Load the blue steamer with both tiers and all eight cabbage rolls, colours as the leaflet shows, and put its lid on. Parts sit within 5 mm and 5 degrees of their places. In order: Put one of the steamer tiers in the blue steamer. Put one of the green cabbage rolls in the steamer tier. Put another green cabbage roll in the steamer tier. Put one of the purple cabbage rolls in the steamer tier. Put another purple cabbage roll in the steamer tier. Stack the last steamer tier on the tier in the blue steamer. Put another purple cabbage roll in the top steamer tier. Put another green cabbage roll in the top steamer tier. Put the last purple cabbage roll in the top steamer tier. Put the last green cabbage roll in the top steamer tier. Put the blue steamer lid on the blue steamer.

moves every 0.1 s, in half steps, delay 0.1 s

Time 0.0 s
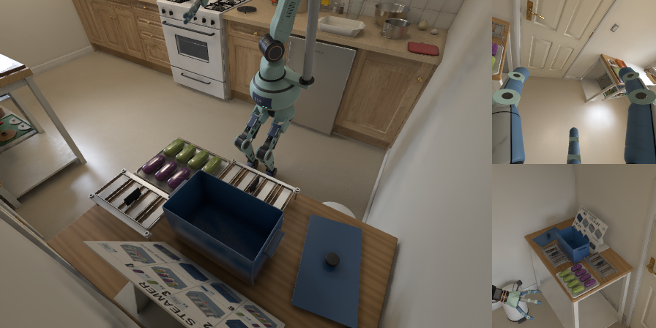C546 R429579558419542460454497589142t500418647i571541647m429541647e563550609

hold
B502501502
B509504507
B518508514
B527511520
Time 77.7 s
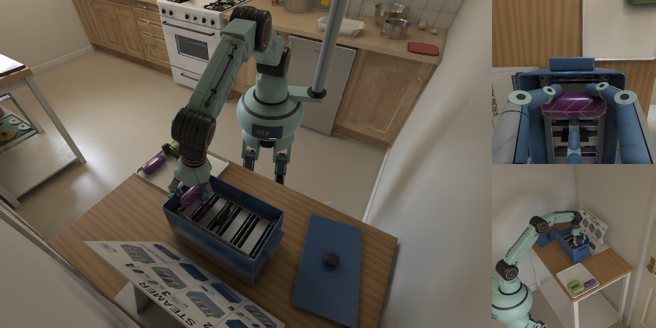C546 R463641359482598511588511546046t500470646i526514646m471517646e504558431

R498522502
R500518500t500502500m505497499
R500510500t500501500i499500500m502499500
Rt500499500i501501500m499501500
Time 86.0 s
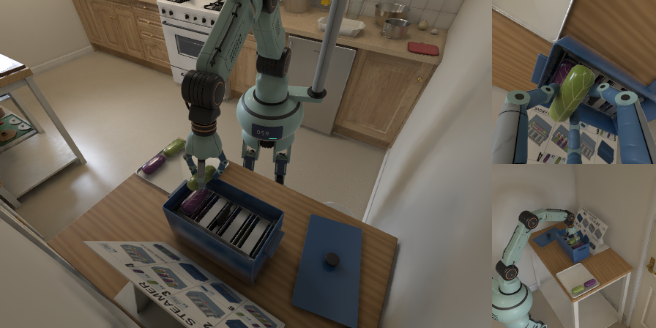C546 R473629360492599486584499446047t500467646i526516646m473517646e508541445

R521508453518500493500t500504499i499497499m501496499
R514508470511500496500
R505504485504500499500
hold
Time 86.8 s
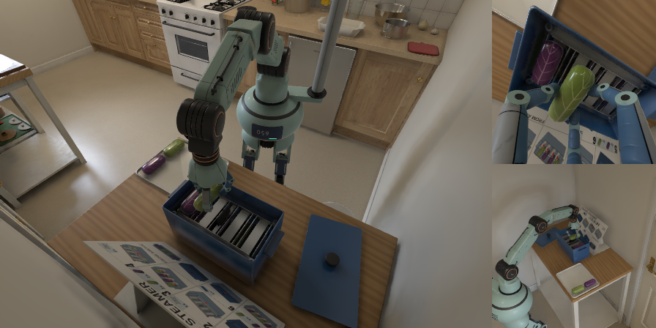C546 R478632348498600502584503446047t500467647i525516646m473516646e506558429

R504536499
R502552498500498500500
R500556500
R500550502
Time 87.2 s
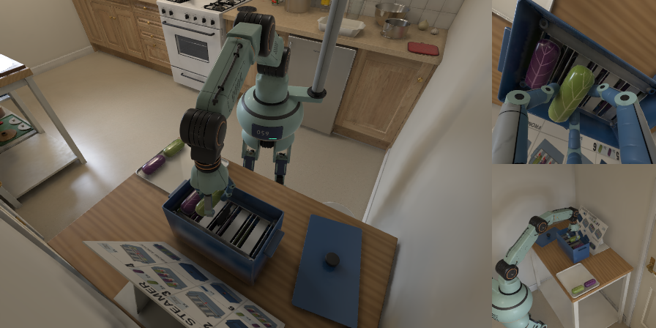C546 R479639348498600502584503446047t500467647i525517646m474516646e506560428

R502536500
R502524500
R500518500t500503499i499498499
R500510500t500501500i499500500m500499500
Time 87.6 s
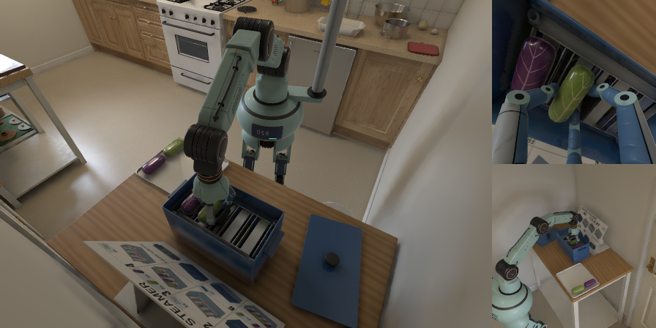C546 R479648348498600502584503447047t500467647i525516646m474516646e506562427

R500504500t500499500i501501500m499500500
Rt500497500i503503500m497502500
Rt500495500i505504500m495503500
Rt500494499i509505500m492504500
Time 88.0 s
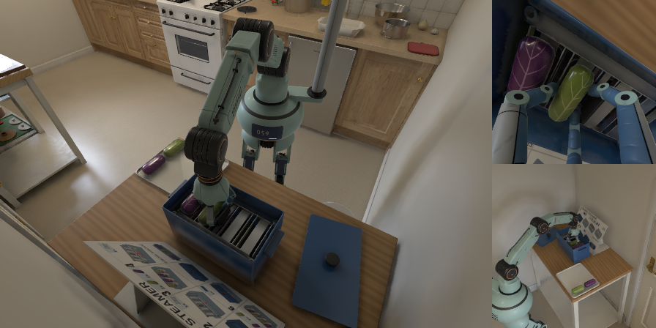C546 R479649348498600501585503447049t500465647i526516646m473517646e506563427

Ri509505501m492503501
Rt500498500i508504501m493502501
Ri506503501m495502501
hold
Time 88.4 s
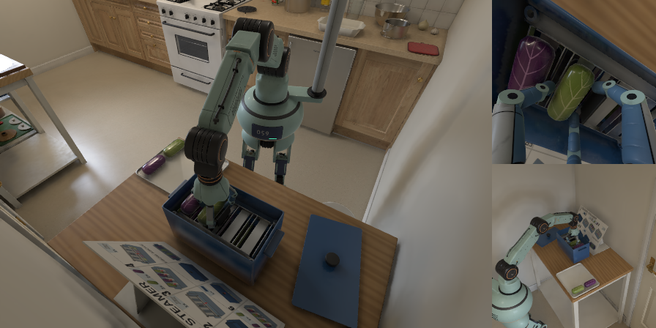C546 R479649348498600501584503447065t500459646i535521646m465520646e506563427

Rt500501500i499499500
Ri497498500
hold
R500498500m498501501
R500482500
